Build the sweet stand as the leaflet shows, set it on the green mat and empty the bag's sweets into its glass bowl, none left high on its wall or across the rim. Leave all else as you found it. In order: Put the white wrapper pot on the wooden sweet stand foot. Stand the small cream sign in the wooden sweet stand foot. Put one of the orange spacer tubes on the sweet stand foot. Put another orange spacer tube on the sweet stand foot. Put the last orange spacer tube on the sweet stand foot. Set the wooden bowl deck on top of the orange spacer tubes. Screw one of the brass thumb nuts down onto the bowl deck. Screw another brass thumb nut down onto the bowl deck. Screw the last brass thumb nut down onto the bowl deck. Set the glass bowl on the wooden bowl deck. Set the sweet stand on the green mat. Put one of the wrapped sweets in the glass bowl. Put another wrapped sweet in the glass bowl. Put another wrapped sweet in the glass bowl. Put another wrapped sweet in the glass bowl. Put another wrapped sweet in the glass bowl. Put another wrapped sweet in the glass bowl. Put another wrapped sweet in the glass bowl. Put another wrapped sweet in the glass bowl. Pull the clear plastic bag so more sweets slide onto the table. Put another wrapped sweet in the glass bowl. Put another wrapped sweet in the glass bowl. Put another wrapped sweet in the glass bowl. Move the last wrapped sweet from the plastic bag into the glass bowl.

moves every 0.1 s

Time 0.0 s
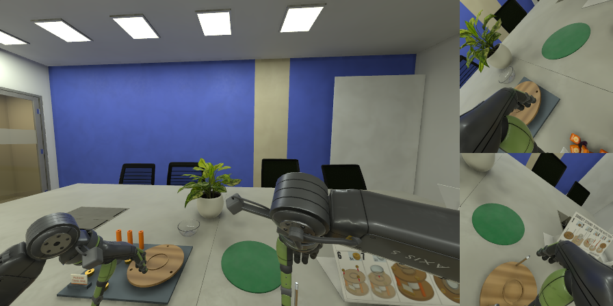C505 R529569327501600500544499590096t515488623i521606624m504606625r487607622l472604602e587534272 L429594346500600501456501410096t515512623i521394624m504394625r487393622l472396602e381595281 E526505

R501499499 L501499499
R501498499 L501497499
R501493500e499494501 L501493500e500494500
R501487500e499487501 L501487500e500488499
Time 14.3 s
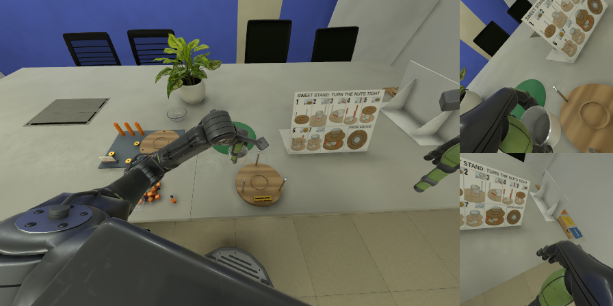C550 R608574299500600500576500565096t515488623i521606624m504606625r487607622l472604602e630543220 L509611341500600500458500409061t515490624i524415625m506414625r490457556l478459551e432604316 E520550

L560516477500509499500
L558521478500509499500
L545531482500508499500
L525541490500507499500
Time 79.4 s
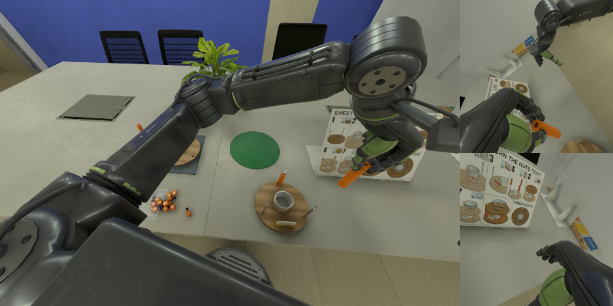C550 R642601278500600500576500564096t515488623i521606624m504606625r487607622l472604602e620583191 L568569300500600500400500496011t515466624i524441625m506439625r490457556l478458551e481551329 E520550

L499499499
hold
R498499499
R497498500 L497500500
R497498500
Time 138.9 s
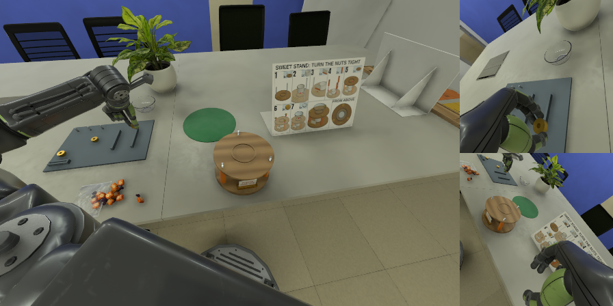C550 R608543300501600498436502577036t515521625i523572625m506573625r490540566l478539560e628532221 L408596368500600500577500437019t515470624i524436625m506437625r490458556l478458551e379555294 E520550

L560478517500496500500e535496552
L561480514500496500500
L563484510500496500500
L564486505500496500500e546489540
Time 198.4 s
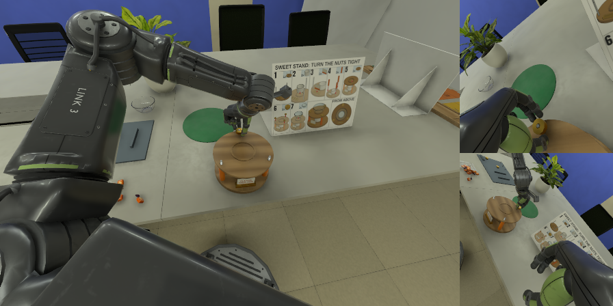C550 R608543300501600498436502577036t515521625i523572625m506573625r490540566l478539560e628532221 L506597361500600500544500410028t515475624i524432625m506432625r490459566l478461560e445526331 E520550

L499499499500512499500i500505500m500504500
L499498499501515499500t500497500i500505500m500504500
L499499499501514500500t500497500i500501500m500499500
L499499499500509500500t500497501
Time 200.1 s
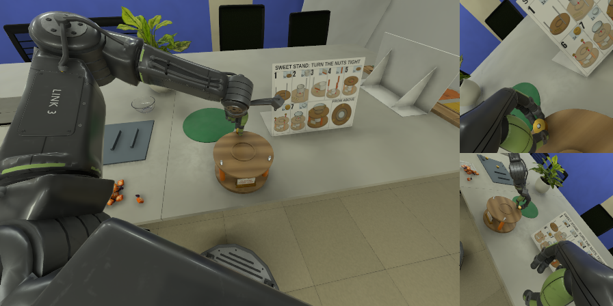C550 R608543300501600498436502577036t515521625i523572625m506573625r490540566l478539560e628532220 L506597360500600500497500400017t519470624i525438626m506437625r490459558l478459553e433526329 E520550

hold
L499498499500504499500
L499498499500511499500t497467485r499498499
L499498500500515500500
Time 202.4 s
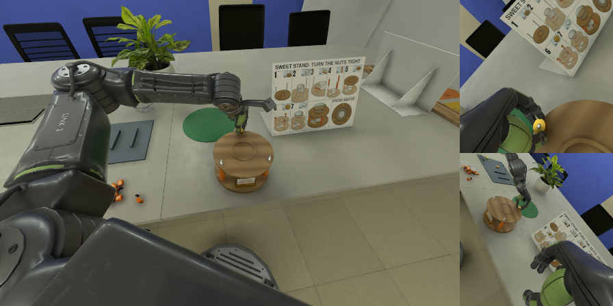C550 R608543300501600498436502577036t515521625i523572625m506573625r490540566l478539560e628532220 L506596360500600500473500404017t515470624i525438626m506437625r490457556l478458551e423545331 E520550

Le500535503
Le501535501
Le503535500
Le505535499
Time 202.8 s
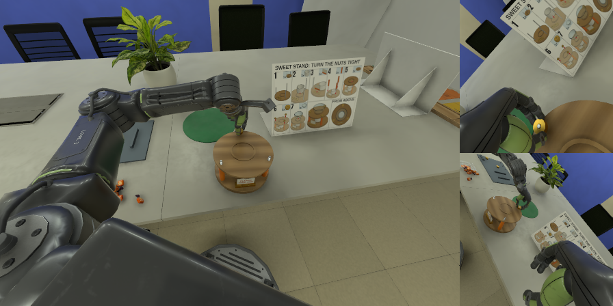C550 R608544300501600498436502577036t515521625i523572625m506573625r490540566l478539560e628532220 L506597360500600500473500404017t515470624i525438626m506437625r490457556l478458551e424560331 E520550

Le507535498
Le509533497
Le511534495
L499497499500500499500e514534494
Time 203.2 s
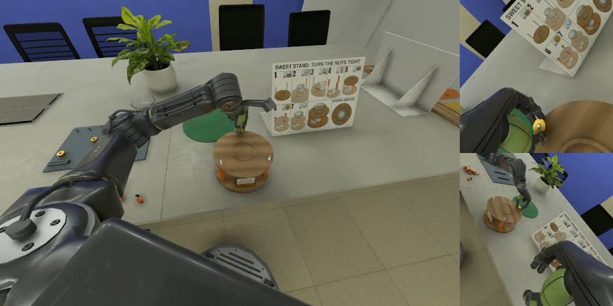C550 R608543300501600498436502577036t515521625i523572625m506573625r490540566l478539560e628532220 L506597360500600500473500404017t515470623i525438626m506437625r490457556l478458551e428575330 E520550

Le516535492
L498497500e519534491
Le521531490
Le523530489
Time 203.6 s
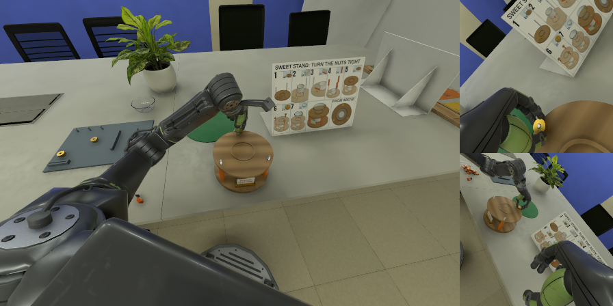C550 R608543300501600498436502577036t515521625i523572625m506573625r490540566l478539560e628532220 L506597360501600500473500404017t515470623i525438626m506437625r490457556l478458551e435590326 E520550

L499498499e519522491
Lt498467485m500516492e509510496
hold
hold
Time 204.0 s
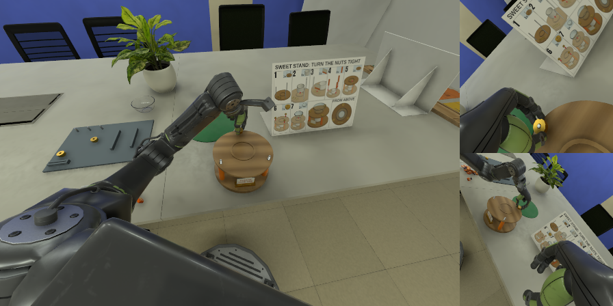C550 R608543300501600498436502577036t515521625i523572625m506573625r490540566l478539560e628532220 L506597361501600500473500404017t515470623i525438626m506437625r490457556l478458551e440596324 E520550

hold
Lt499472488i496517493m499514493
Lt499488497i498507498m500506498
Lt500501500i500499500m500499500
Lt500503500i501497500m500497500
Lt499504500i501496500m500495500
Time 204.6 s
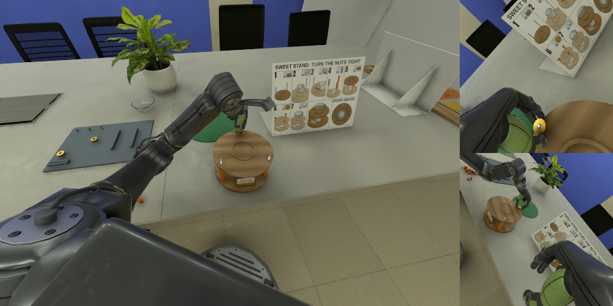C550 R608543300501600498436502577036t515521625i523572625m506573625r490540566l478539560e628532220 L506596360501600500472500404023t515472624i525435626m506434626r490457556l478458551e440595324 E520550

Lt499512500i500487499m500488499r500502504l501502502
Lt500510500i499489499m500489499r500501503l501503503
Li499492500m500493500r500502507l501502505
Lt501502500i499499500m500499500r500500504
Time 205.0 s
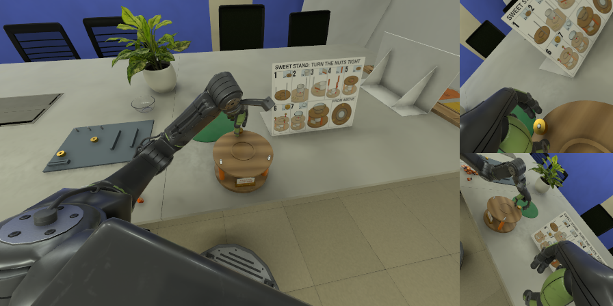C550 R608543300501600498436502577036t515521625i523572625m506573625r490540566l478539560e628532221 L507596361501600500472500404043t515482624i525424625m506424625r490458559l479461554e440595324 E520550

L498499500r500500504
Lm500501500r500500502l500500502
L499491499r500500502e499492504
L498481499r500500502l500500502e498481510
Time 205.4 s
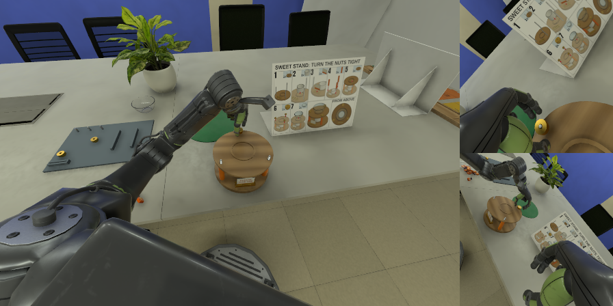C550 R608543300501600498436502577036t515521625i523572625m506573625r490540566l478539560e628532221 L506594360501600500472500404043t515482624i524425625m506425625r490459564l478461558e440594325 E520550

L489478500500498500500e488476511
L477483499500495500500r500501501l501500502e475475508
L460489498500491500500r500501501e456473502
L445495497500487500500e440470494
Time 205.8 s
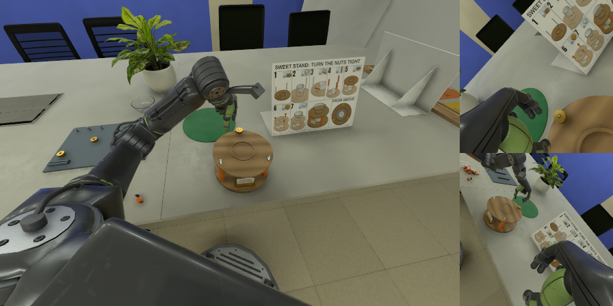C550 R608543300501600498436502577036t515521625i523572625m506573625r490540566l478539560e628532221 L494588360500600501482501402043t515482624i524425625m506425625r490459565l479461560e429583328 E520550

L435499497500484500500e431466484
L431502497499482500500e432467475
L431504497499481500500e439477468
L431505497499480500500e449484464
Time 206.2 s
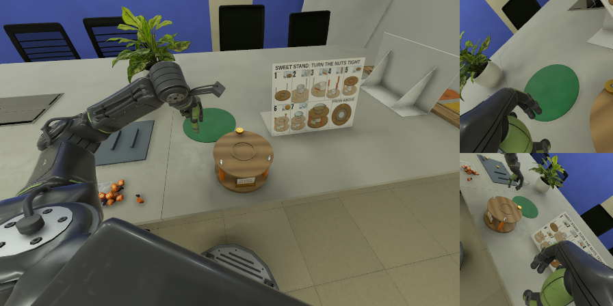C550 R608543300501600498436502577036t515521625i523572625m506573625r490540566l478539560e628532221 L465590359501600500509500400043t515482624i524425625m506425625r490459566l479461560e401571318 E520550

L431505497499480500500e454483460
L432506497500479501500e458478458
L432507496500478501500
L431507496500477500500
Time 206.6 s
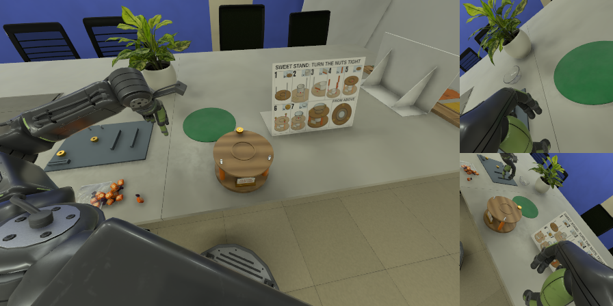C550 R608543300501600498436502577036t515521625i523572625m506573625r490540566l478539560e628532221 L436593357501600500540500408043t515482624i524425625m506425625r490459566l479461560e382562299 E520550

L433507497500478500500
L432508497499478501500
L432508497499477501500
L433508497500477501500
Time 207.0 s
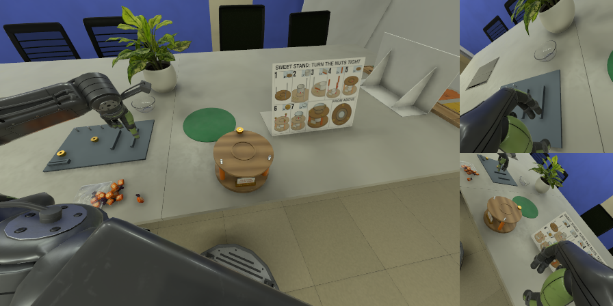C550 R608543300501600498436502577036t515521625i523572625m506573625r490540566l478539560e628532221 L407596356501600500568499427043t515482624i524425625m506425625r490459566l479461560e374548281 E520550

L433509498500477501500
L433509498500477501500
L433510497500478501500
L433510497500479501500
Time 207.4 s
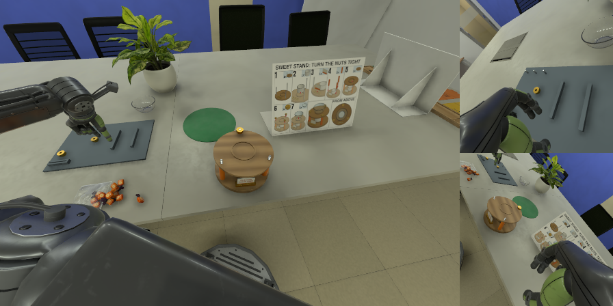C550 R608543300501600498436502577036t515521625i523572625m506573625r490540566l478539560e628532221 L378601355501600500589499454043t515482624i524425625m506425625r490459566l479461560e373540273 E520550

L433511497500479500500
L433511497500480501500
L433512497500481501500
L435513497500481501500
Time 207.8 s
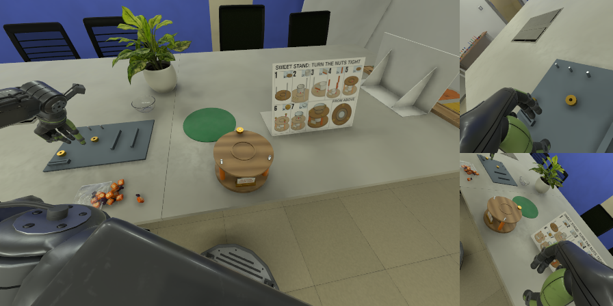C550 R608543300501600498436502577036t515521625i523572625m506573625r490540566l478539560e628532221 L348606353501600500598499482043t515482624i524425625m506425625r490459566l479461560e373540273 E520550

L440513498500483501500
L446513498500486501500
L458513498500490501500
L470513499500493501500
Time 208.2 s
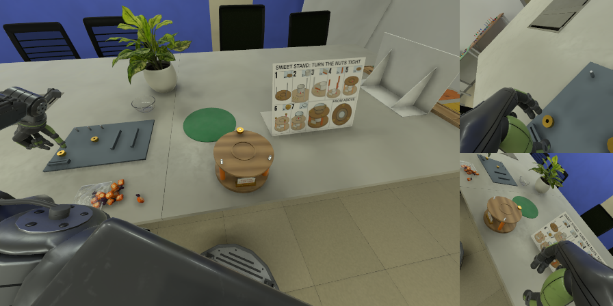C550 R608543300501600498436502577036t515521625i523572625m506573625r490540566l478539560e629532221 L327612352501600500600499501043t515482624i524425625m506425625r490459566l479461560e374546280 E520550

L485509500500496501500
L496503500
hold
hold
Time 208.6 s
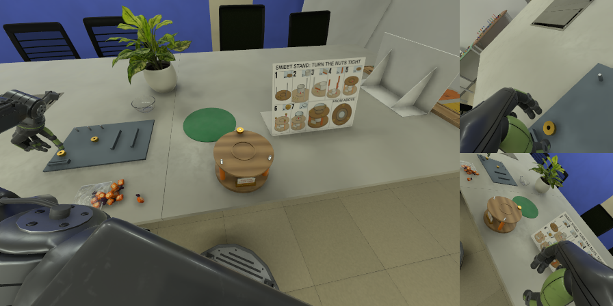C550 R608543300501600498436502577036t515521625i523572625m506573625r490540566l478539560e628532221 L324614352501600500600499503043t515482624i524425625m506425625r490459566l479461560e374549282 E520550

hold
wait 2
L503500501
hold
hold
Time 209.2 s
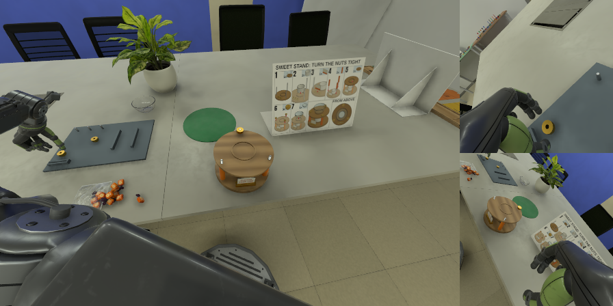C550 R608543300501600498436502577036t515521625i523572625m506573625r490540566l478539560e628532221 L325614352501600500600499503043t515482624i524425625m506425625r490459566l479461560e374549282 E520550

hold
L500507500500499500500t500499500
L499517501t500493500i499504500m500503500r500500499l500500499
L499520502t500497500i500502500m500502500r500500501l500499500
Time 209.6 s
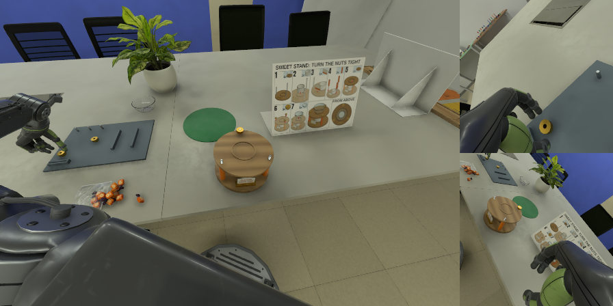C550 R608543300501600498436502577036t515521625i523572625m506573625r490540566l478539560e628532221 L324618353501600500600499504041t515481624i524425625m506425625r490459566l479461560e375550284 E520550

L500515501500500501500t500492499i499504499m500504499r500500499l500500499
L501507500t500502500i500499500m500500501r500500501l500500501
L501501499m500500501
Lm500499501
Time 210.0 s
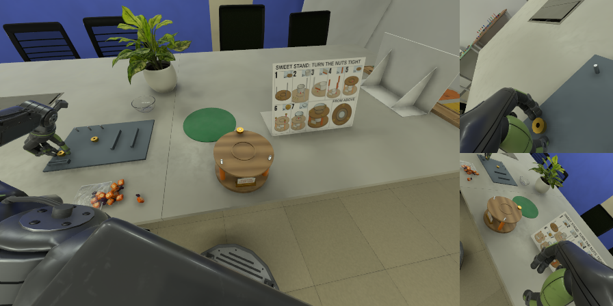C550 R608543300501600498436502577036t515521625i523572625m506573625r490540566l478539560e628532221 L324622353500600500600500504036t515478624i523427625m506427626r490459566l478461560e375552285 E520550

hold
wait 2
Lt500496500i500504500m500506499
hold
Li500504500
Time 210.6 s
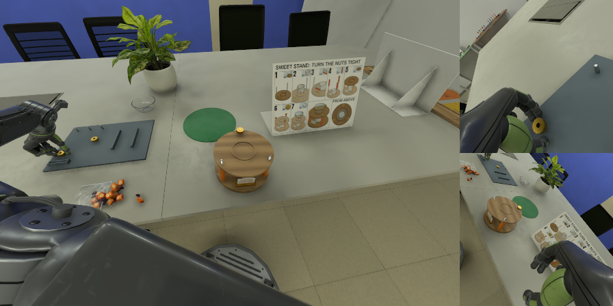C550 R608543300501600498436502577036t515521625i523572625m506573625r490540566l478539560e628532221 L324622353500600500600500504031t515477624i524430625m506432625r490459566l478461560e375552285 E520550

Lt500497500i500504500m500505500
Lt500497500i500504500
Li500504500m500504500
Lt500497500i500504500m500505500
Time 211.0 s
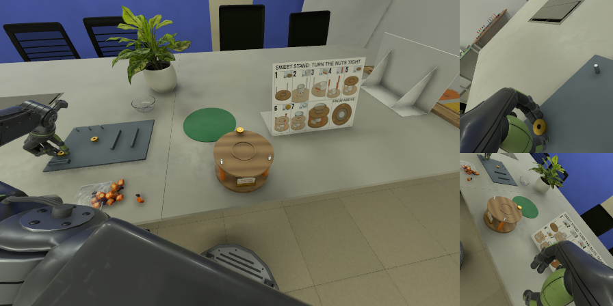C550 R608543300501600498436502577036t515521625i523572625m506573625r490540566l478539560e628532221 L324622353500600500600500504024t515474624i524434625m506436625r490459566l478461560e375552285 E520550

Lt500497500i500504500m500505500
Lt500501500i500505500m500499500
Li500505500
Lt500497500i500501500m500503499
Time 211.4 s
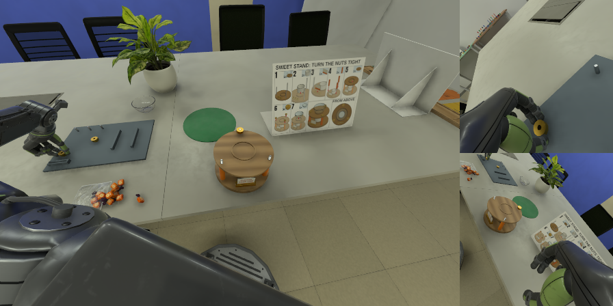C550 R608543300501600498436502577036t515521625i523572625m506573625r490540566l478539560e628532221 L324622353500600500600500504023t515476624i524438626m506436625r490459566l478461560e375552285 E520550

Lt501489498i499502499m500507498r500500498l501500498
Lt501487497r500500497l501500497
Lt501490498
L501493500t500490497i500504498r500500497l501500497
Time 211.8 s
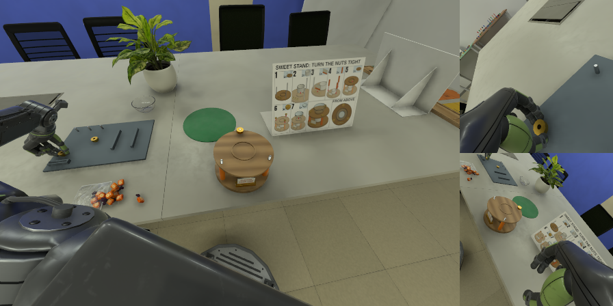C550 R608543300501600498436502577036t515521625i523572625m506573625r490540566l478539560e628532221 L324622353500600500600500504020t516473624i523437625m506438625r490459563l479461557e375552285 E520550

L501484500t500489497i500506498m500506497r500500497
L506474505500501500500l501500497
L514467513500503500500i499505499r500500497
L526466524500504500500t501488497l500500498
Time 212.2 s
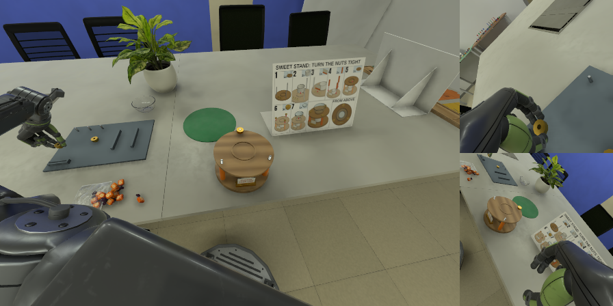C550 R608543300501600498436502577036t515521625i523572625m506573625r490540566l478539560e629532221 L328611357500600500600500501020t515473624i524438625m507438625r490460560l479461554e375551284 E520550

L538469534500506500500m499507498r500499497l500500498
L545473540500507500500t502486496i499506498m499508497l500499498
L549477542500507500500t502484496i499507498m499509497r500499498
L552480541500507500500r500499498l500499499
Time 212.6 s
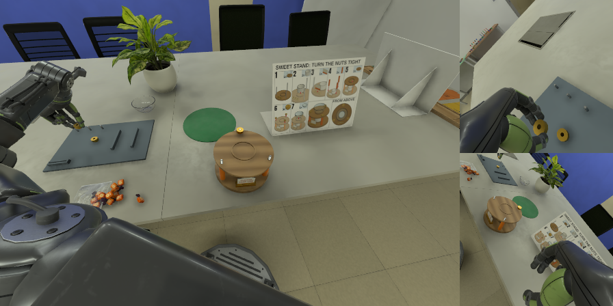C550 R608543300501600498436502577036t515521625i523572625m506573625r490540566l478539560e628532221 L347600374500600500600500491019t516472624i524438625m506439625r490459558l479460552e379558293 E520550

L554482540500507500500l500499499e524515536
L556484538500508500500e526509536
L557485536500508500500t501487497i499506498m500507497r499499499l500499499
L558486533500508500500t500489497i499505498m500506497
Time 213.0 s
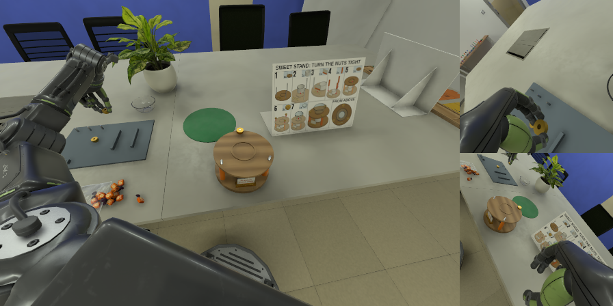C550 R608543300501600498436502577036t515521625i523572625m506573625r490540566l478539560e628532221 L367595388500600500598500482019t516472624i524438625m506439625r490458556l478459551e390564309 E520550

L559486531500508500500
L561487527500509500500l500499500
L563488524501509500500m500506498
L564489520501509500500
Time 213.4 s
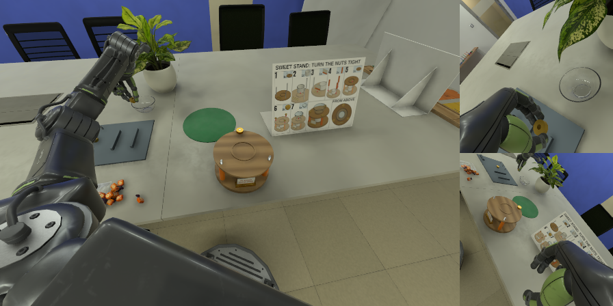C550 R608543300501600498436502577036t515521625i523572625m506573625r490540566l478539560e628532220 L397589402500600500595500468019t515473624i524438625m506438625r489457556l478458551e404564321 E520550

L565489516500508500500
L566490511500508500500e531496517
L567491506500509499500
L566491500500509499500
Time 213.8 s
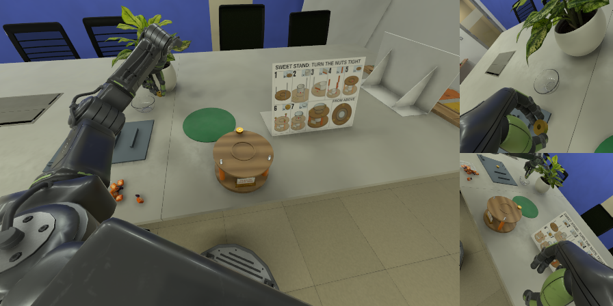C550 R608543300501600498436502577036t515521625i523572625m506573625r490540566l478539560e628532220 L425585406500600500590500456020t515473624i524438625m506438625r489457556l478458551e417563328 E520550

L566491494500509499500
L566492489500509500500
L566493483500509500500e521493507
L565494478500509499500t501489497m500507497e514480506
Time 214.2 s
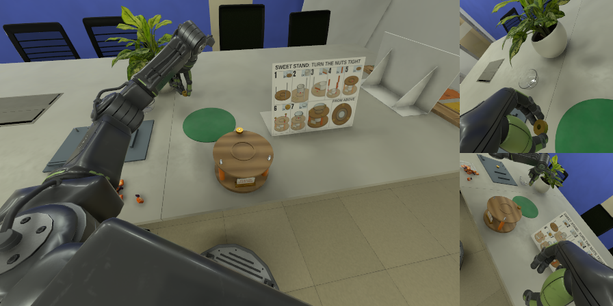C550 R608543300501600498436502577036t515521625i523572625m506573625r490540566l478539560e628532220 L450583403500600500584500446020t515473624i524438625m506438625r489457556l478458551e428563332 E520550

L561494473500509499500t502488497e510471505
Re500500501 L558495468500509499500t502486497i499506499m500508497e512471504
L556496464499509499500t502484496m500509497e515473503
L554496461499508499500i498507498m499509496e520474503
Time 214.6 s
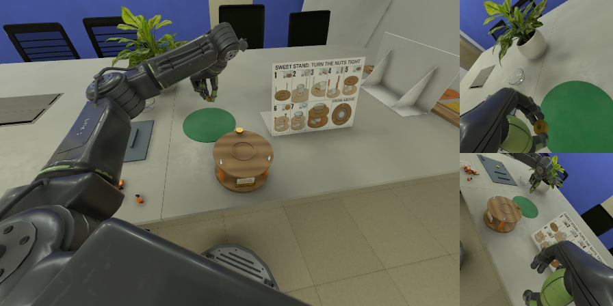C550 R608543300501600498436502577036t515521625i523572625m506573625r490540566l478539560e628532220 L479581388500600500575500434019t516472624i524438625m507438626r489457556l478458551e433551334 E520550

L552497458499508500500i498508497e520476501
L550498455499508500500e525478501
L548498452499508499500e527479500
L546499450499508499500e528473497
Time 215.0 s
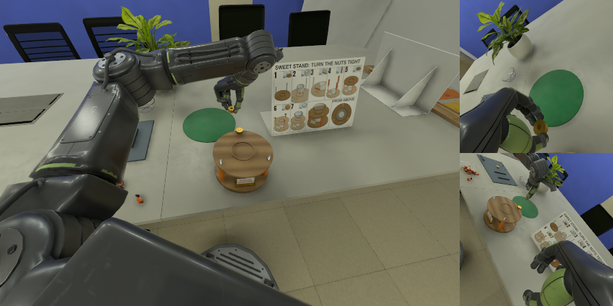C550 R608543300501600498436502577036t515521625i523572625m506573625r490540566l478539560e628532220 L501581369500600500567500425019t516472624i523438625m505439625r489457556l478458551e443542335 E520550

L544500448499508499500e532466493
L542500447499507499500e535462489
L540501446499507499500t500484495i499507498e539460484
L536502448500506500500e540463480
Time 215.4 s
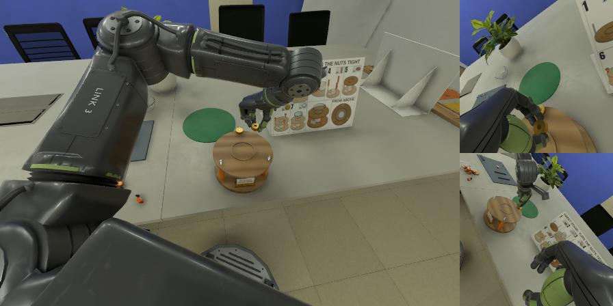C550 R607544300501600498436502577036t515521625i523572625m506573625r490540566l478539560e628532221 L520582347500600501558500419019t516472624i523438625m505439625r489457556l478458551e458526330 E520550

L531504453499505500500e537477482
L525505460499504500500e531484484
L517507470499503499500e524490488
L509505482499502499500t500486496i499506498m500507497
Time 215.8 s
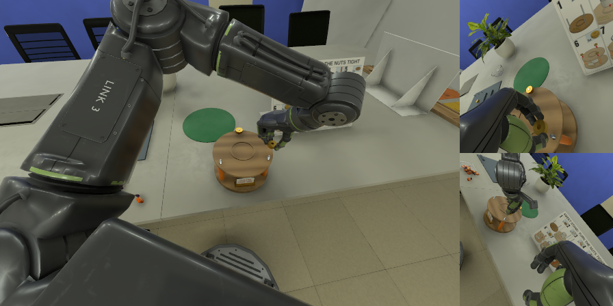C550 R607543300501600498436502577036t515521625i523572625m506573625r490540566l478539560e627532221 L530585332500600500554500416019t516472624i523438625m505439625r489457556l478458551e471518323 E520550

L503502492t500489497i500505499m501506498
hold
hold
hold
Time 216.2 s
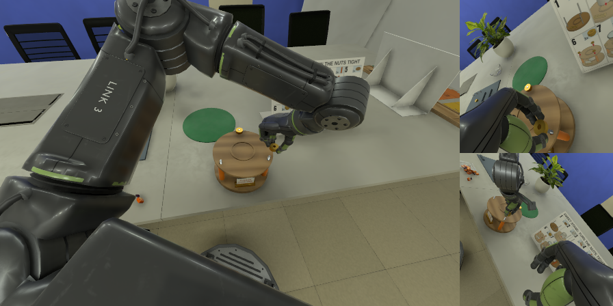C550 R607543300501600498436502577036t515521625i523572625m506573625r490540566l478539560e627532221 L530585330500600500553500415020t515473624i524438625m507438625r489457556l478458551e472518323 E520550

hold
hold
L497499499
hold
hold
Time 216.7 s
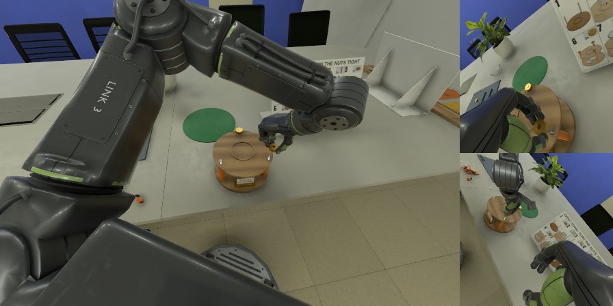C550 R607543300501600498436502577036t515521625i523572625m506573625r490540566l478539560e627532221 L530585330500600500553499415020t515473624i524438625m507438625r489457556l478458551e472518323 E520550

hold
L497504500501500502500
L496510500501500504500
L497512499501500503500
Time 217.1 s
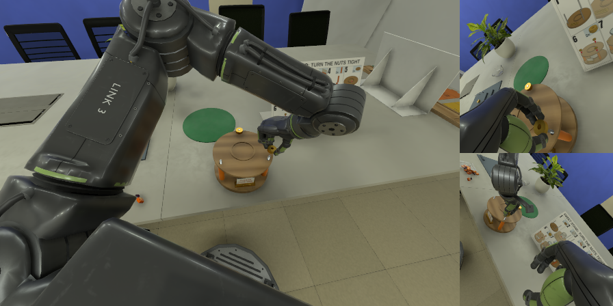C550 R607543300501600498436502577036t515521625i523572625m506573625r490540566l478539560e627532221 L529588331497600500553502416020t515473624i524438625m507438625r489457556l478458551e473519323 E520550

L498510499
L498506499
hold
hold
hold
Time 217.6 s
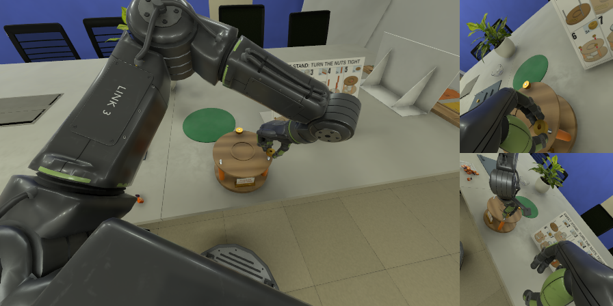C550 R607543300501600498436502577036t515521625i523572625m506573625r490540566l478539560e627532221 L529591330496600501553503416020t515473624i524438625m507438625r489457556l478458551e474521324 E520550

L499500500
L499502500
L499503500
L499504499
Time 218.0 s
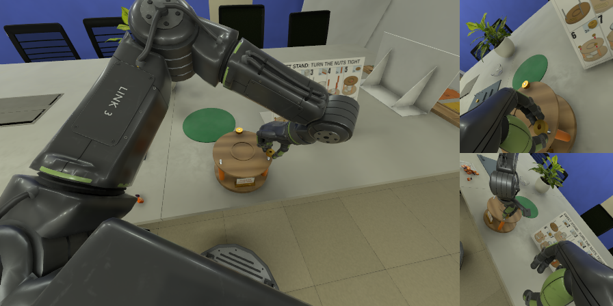C550 R607543300501600498436502577036t515521625i523572625m506573625r490540566l478539560e627532221 L529592331496600501553503416020t515473624i524438625m507438625r489457556l478458551e474521324 E520550

L499505499t502489497m499507497
L499505499
L499504499
L499504500
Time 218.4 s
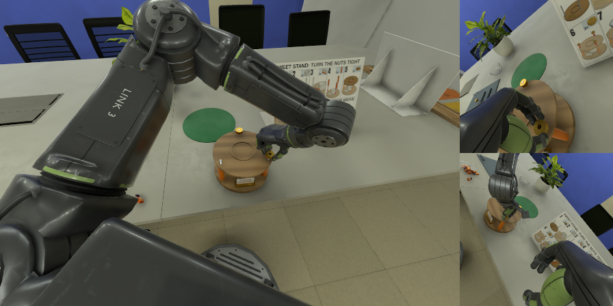C550 R607543300501600498436502577036t515521625i523572625m506573625r490540566l478539560e627532221 L529594330496600501553503416019t516473624i524438625m506439625r489457556l478458551e475522324 E520550

L499504500
L499504500
L499504499
L499499500t501487497m500507497
